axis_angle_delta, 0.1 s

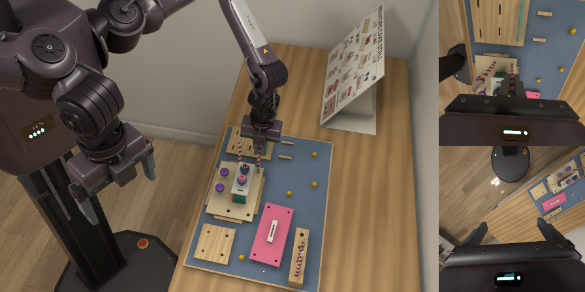R 376 -15 520, 0 0 -100, 0 100 0, 110. L 287 473 133, 0 0 -100, 86 50 0, 9. Base. Camera 782 -181 1114, -46 45 -76, 72 70 -2

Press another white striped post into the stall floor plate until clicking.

right position: 0.0 0.0 0.0
left position: 0.0 0.0 -0.4; rotation: 0.38 -0.91 0.15 0.2; gripper: 0.0
base: 0.0 0.0 0.0
